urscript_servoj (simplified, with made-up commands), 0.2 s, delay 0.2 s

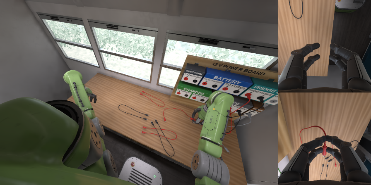R joints 4 -8 70 51 124 145 -68, 525 -218 189, 3 3 -100, -99 -13 -3, 0, tips 18 -1 146, 18 8 147, -18 10 145, -18 -11 145. L joints 53 -18 85 48 66 -155 14, 325 526 222, 0 0 -100, -100 -2 0, 26, tips 18 21 147, 18 -21 147, -18 -21 147, -18 21 147. Torso joints 740. Base. Camera 104 32 823, 59 26 -76, 40 -92 0
right: servoj([0.0653, -0.1409, 1.2255, 0.8939, 2.1595, 2.5389, -1.1935])
right: rq_move(255)
right: set_thumb([0.018, -0.001, 0.146])
right: set_index([0.018, 0.008, 0.147])
right: set_middle([-0.018, 0.010, 0.145])
right: set_ring([-0.018, -0.011, 0.145])
left: servoj([0.9324, -0.3142, 1.4905, 0.8434, 1.1597, -2.7112, 0.2490])
left: rq_move(202)
left: set_thumb([0.018, 0.021, 0.147])
left: set_index([0.018, -0.021, 0.147])
left: set_middle([-0.018, -0.021, 0.147])
left: set_ring([-0.018, 0.021, 0.147])
set_torso([0.740])
set_base([0.000, 0.000, 0.0000])

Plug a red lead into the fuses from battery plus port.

right: servoj([0.1820, -0.0971, 1.1857, 0.9375, 2.0570, 2.6535, -0.8261])
right: set_thumb([0.019, 0.038, 0.112])
right: set_index([0.018, -0.045, 0.094])
right: set_middle([-0.018, -0.040, 0.100])
right: set_ring([-0.018, 0.038, 0.101])
left: rq_move(203)
set_base([0.000, 0.000, -0.0003])
